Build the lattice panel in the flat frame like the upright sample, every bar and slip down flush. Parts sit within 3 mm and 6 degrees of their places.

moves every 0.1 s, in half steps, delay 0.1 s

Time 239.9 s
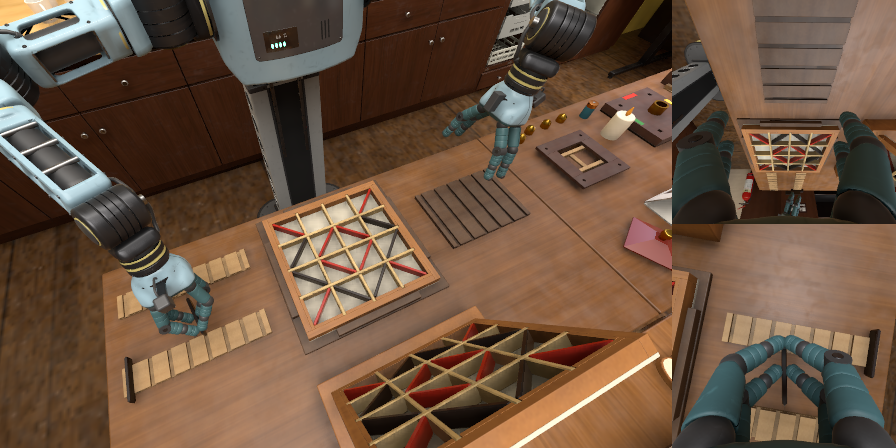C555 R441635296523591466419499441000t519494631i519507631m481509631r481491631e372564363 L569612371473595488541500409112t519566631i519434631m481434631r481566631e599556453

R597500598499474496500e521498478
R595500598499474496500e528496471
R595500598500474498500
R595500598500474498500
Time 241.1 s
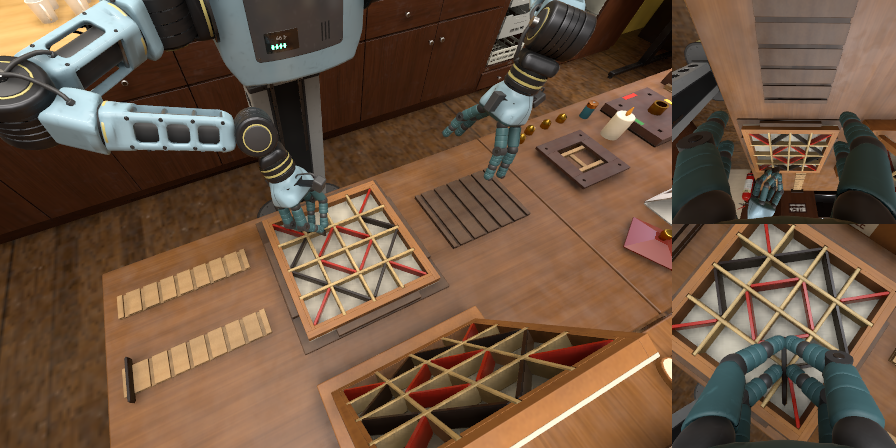C555 R491635346539589478453499412000t519494631i519508630m481509631r481491631e397565345 L569612371473595488541500409112t519566631i519434631m481434631r481566631e599556453

R571510578500480498500
R549518555500486498500
R527516530
hold
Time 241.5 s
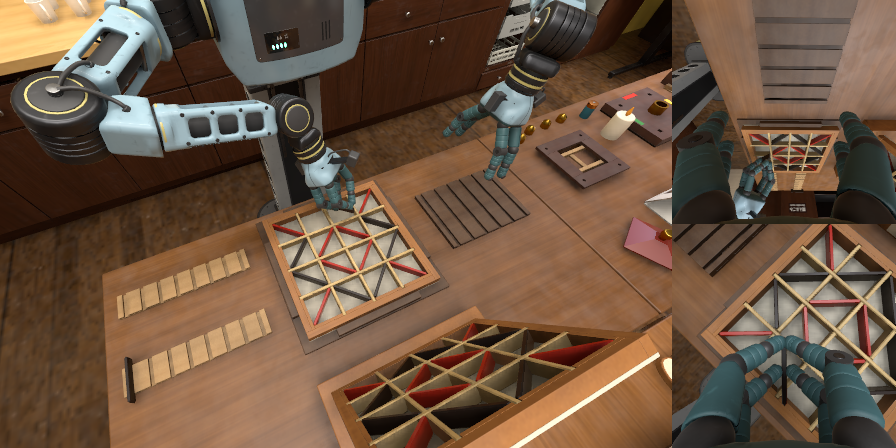C555 R503636358542589482463499407000t519494631i519508630m481509631r481491631e413567341 L569612371473595488541500409112t519566631i519434631m481434631r481566631e599556453

hold
hold
hold
hold
hold
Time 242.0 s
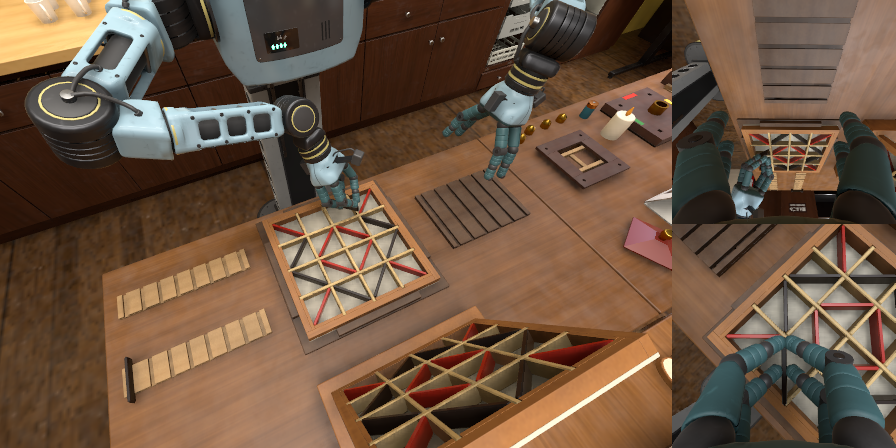C555 R506638361543589484465500406000t519494631i519508630m481509631r481491631e415568340 L569612371473595488541500409112t519566631i519434631m481434631r481566631e599556453

R496500499
hold
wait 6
R496502503
R496506501
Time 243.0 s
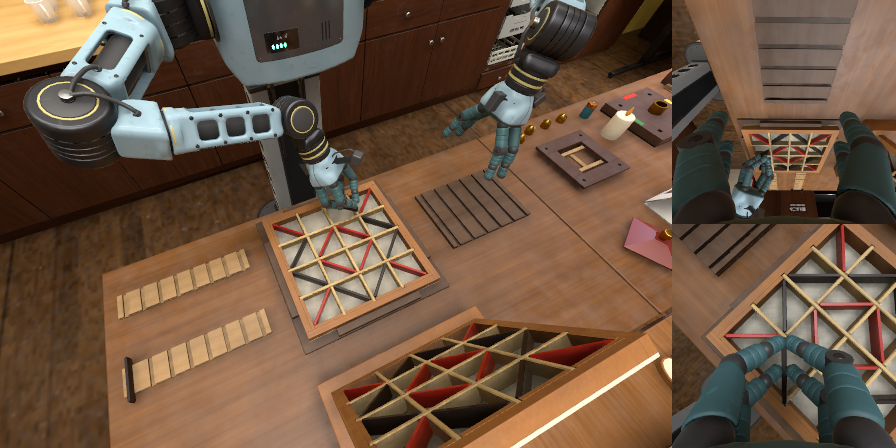C555 R506638360543589484465500406000t519494631i519508630m481509631r481491631e414568340 L569612371473595488541500409112t519566631i519434631m481434631r481566631e599556453

R496510501502498500500
R496514501
R496514501
R496512503
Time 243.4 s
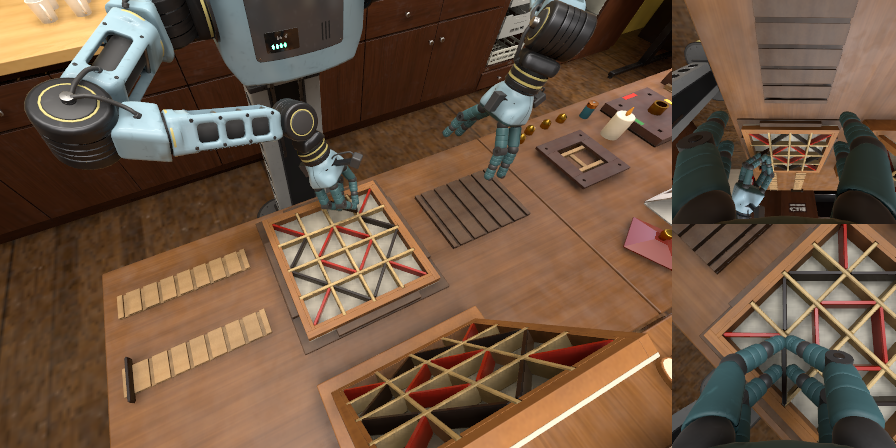C555 R505640360543589484466500406000t519494631i519508630m481509631r481491631e414569341 L569612371473595488541500409112t519566631i519434631m481434631r481566631e599556453

R492506503
R492506503500500502500
R494508503501500504500
R498512500501500506500
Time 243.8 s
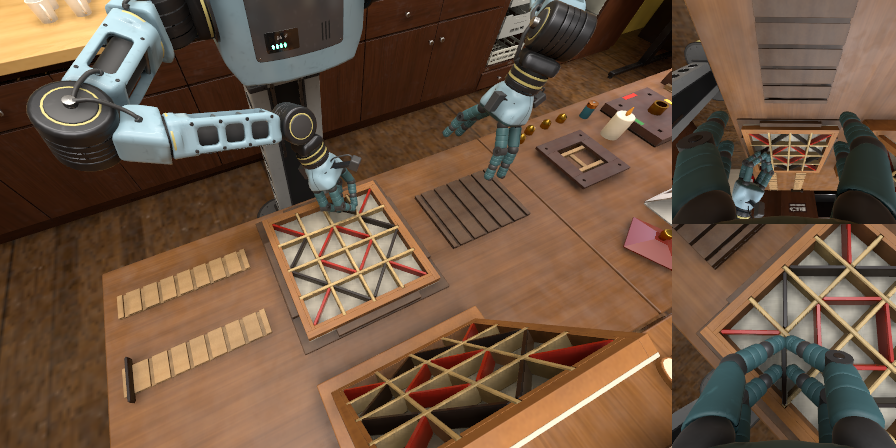C555 R505641361543589485466500406000t519494631i519508630m481509631r481491631e413570341 L569612371473595488541500409112t519566631i519434631m481434631r481566631e599556453

R500512500501500506500
R500512500503500506500
R500512502503500506500
R500514500503500506500
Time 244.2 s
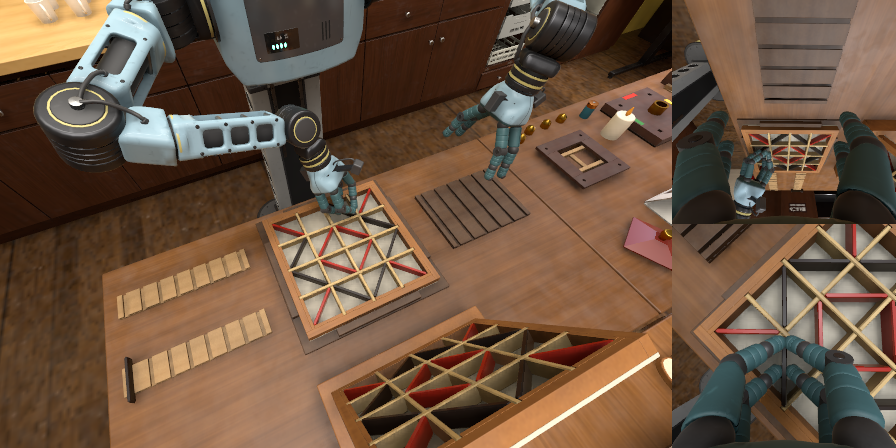C555 R505643361540590486466500406000t519494631i519508630m481509631r481491631e415570340 L569612371473595488541500409112t519566631i519434631m481434631r481566631e599556453

R500512500501500506500
R500508500501500504500
hold
hold
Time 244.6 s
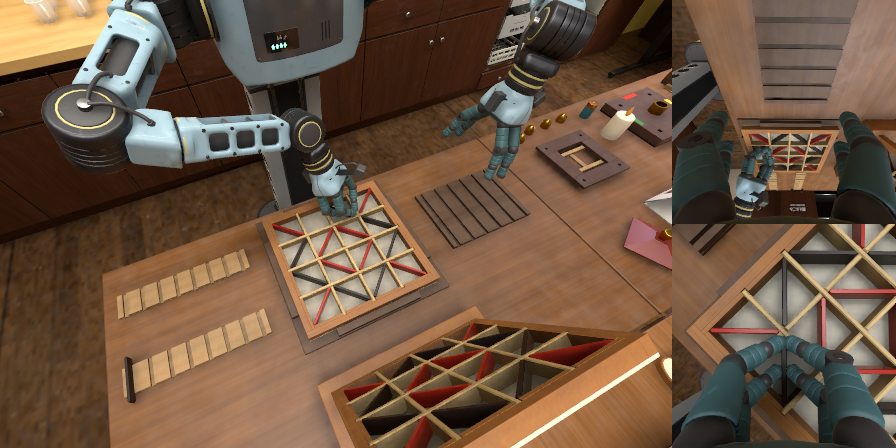C555 R505646361537592487466500406000t519494631i519508630m481509631r481491631e418571340 L569612371473595488541500409112t519566631i519434631m481434631r481566631e599556453

hold
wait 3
Ri500497499
R498496500t500498500i500501500m500499499r500501499
R498484500t500493500i500505500m500504499r500496499
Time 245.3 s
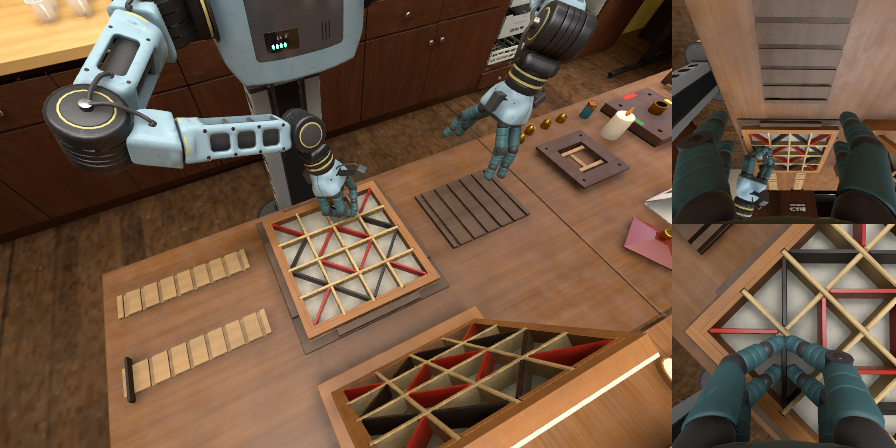C555 R505646361537592487466500406000t519494631i519508630m481509631r481491631e418571340 L569612371473595488541500409112t519566631i519434631m481434631r481566631e599556453

R496470499t500491501i500508501m500506500r500494500
R486458488500504500500t500492500m500506500r500494500
R470452474500508500500m500504500
R446462452500514500500i500502500r500498500e433468509
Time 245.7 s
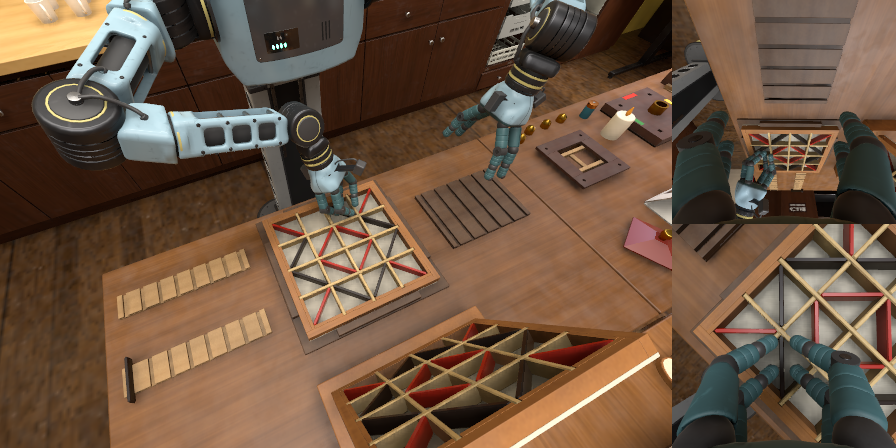C555 R505642360537592487465500406011t519486631i519514631m481514631r481486631e416569340 L569612371473595488541500409112t519566631i519434631m481434631r481566631e599556453

R424476431500518500500
R410492417500520500500
R405498412500522500500
R403500410500524502500
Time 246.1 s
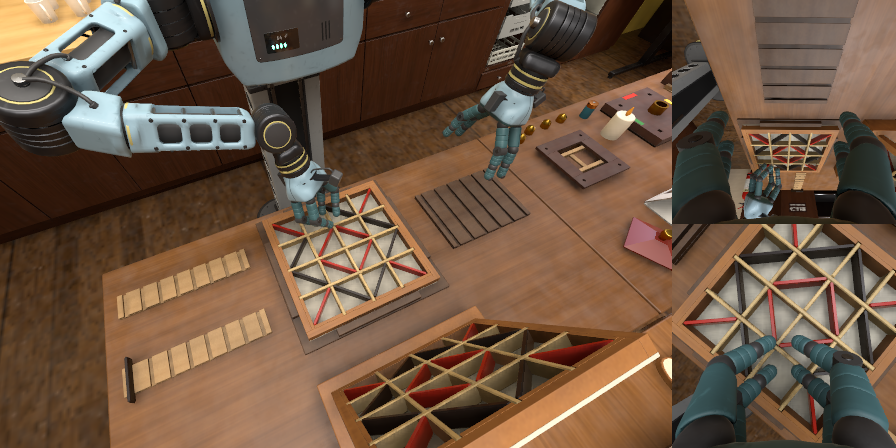C555 R492637347535592483456500410015t519484631i519516631m481516631r481484631e402565343 L569612371473595488541500409112t519566631i519434631m481434631r481566631e599556454

R405500412500524502500
R405498412498524502500
R405500412498522500500
R405500412498522500500e440492542
